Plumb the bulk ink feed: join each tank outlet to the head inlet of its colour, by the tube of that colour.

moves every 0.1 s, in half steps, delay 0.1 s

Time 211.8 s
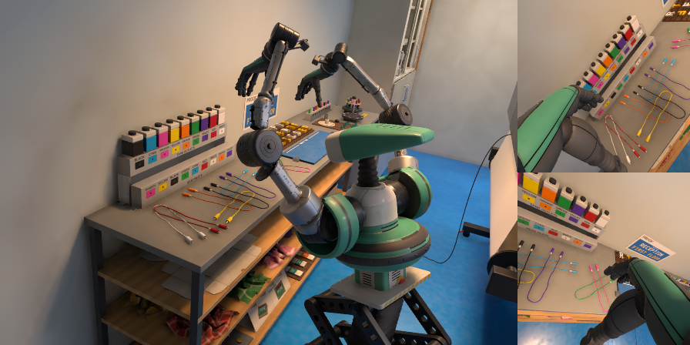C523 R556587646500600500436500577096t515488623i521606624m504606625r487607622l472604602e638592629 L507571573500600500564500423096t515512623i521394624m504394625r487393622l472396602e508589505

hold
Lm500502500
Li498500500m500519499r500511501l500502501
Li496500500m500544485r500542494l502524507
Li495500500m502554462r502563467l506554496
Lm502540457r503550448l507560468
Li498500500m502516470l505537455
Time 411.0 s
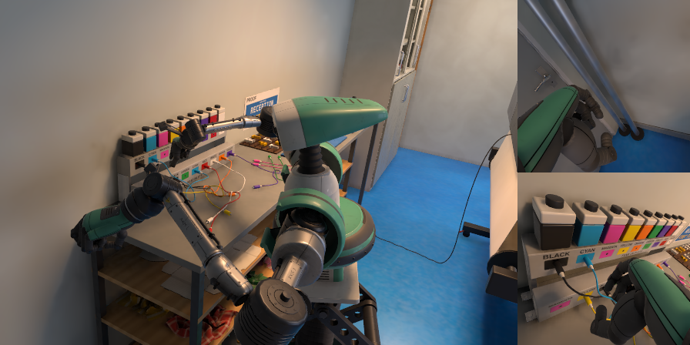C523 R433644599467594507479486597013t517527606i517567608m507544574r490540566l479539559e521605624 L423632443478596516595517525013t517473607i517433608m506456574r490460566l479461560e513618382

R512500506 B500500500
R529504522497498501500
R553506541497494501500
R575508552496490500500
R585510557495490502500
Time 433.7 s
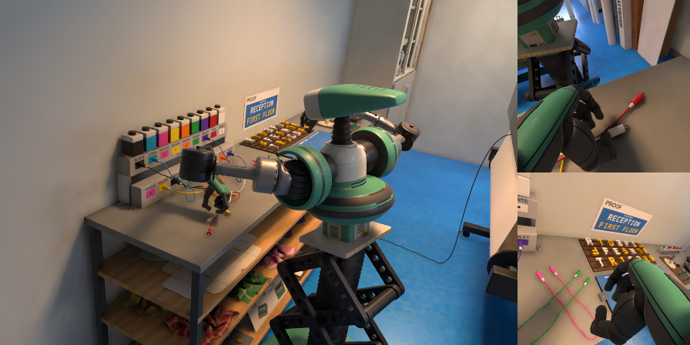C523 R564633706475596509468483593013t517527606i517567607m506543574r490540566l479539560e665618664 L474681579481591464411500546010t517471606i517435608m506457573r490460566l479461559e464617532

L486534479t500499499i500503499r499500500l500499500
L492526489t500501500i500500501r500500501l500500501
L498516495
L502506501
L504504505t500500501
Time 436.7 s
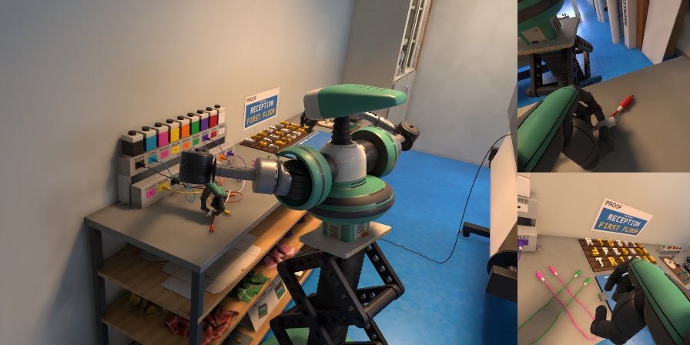C523 R564633706475596509468483593013t517527606i517567607m506543574r490540566l479539560e665618664 L472680579484591463408500540000t518463606i519440608m506455563r490457556l478458551e464617531

L490454511500438500500t501488493
L487456512500438500500m500500501
L486456513500438500500
L486456513500438500500
L488456514500438500500r500500501
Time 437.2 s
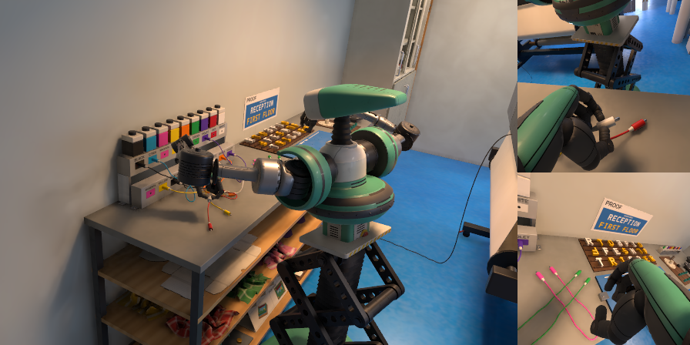C523 R564633706475596509468483593013t517527606i517567607m506543574r490540566l479539560e665618664 L471668582505592460401500487001t518463606i518440608m506454562r490456555l478458550e465614523

L488458514500438500500e508488462
L486458515500438500500
L486458515500438500500
L486462515500440500500
L487462516500442500500
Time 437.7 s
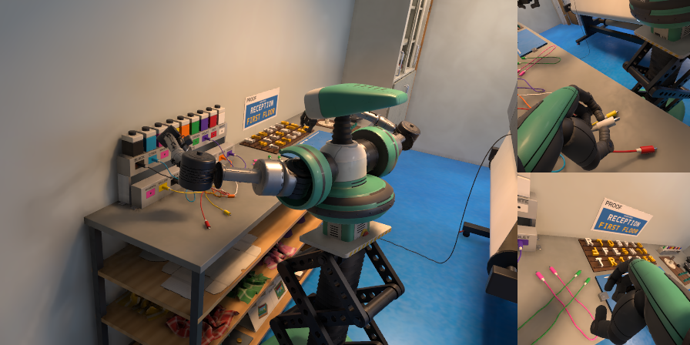C523 R564633706475596509468483593013t517527606i517567607m506543574r490540566l479539560e665618664 L468656586526591469424500435001t518463606i518440608m506454562r490456556l478458550e467612512

L488468514500448500500
L492474512500458500500
L494480508502472501500
L495488504502484501500
hold
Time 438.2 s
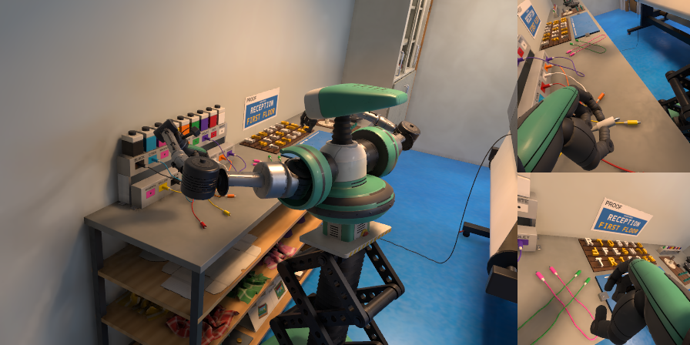C523 R564633706475596509468483593013t517527606i517567607m506543574r490540566l479539560e665618664 L466649590536591483457500410001t518463606i518440608m506454562r490456556l478458550e470613503

L500498500500498500500
hold
hold
L500500500
B501495500
B504487500
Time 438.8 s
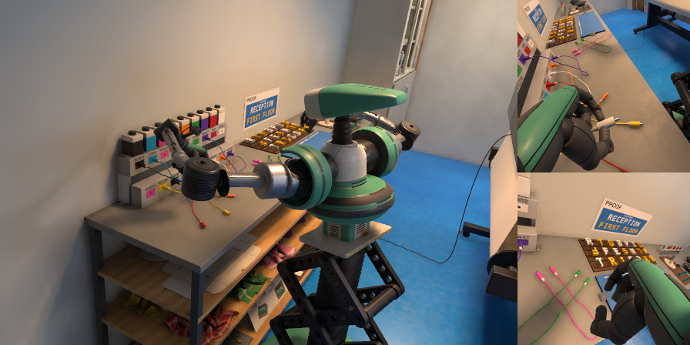C523 R564633706475596509468483593013t517527606i517567607m506543574r490540566l479539560e665618664 L465648590537592484460500409001t518463606i518440608m506454562r490456556l478458550e471613502

B507478500
B510470500
B512461499
B514454499
B516447500
